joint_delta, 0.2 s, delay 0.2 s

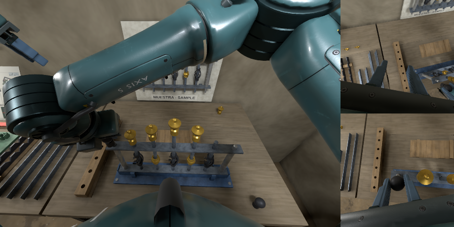R joints 118 -15 -97 99 -93 77 102, 330 171 277, 46 10 -88, 24 -97 2, 30. L joints 123 70 -94 93 -77 91 -1, 487 375 424, 39 -18 -90, -45 -89 -1, 44. Torso joints 433. Base. Head 0 43. Camera 112 0 566, 73 0 -69, 0 -100 0

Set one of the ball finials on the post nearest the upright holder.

R487500485477489489479471 L500500500501500500500500 B500500500
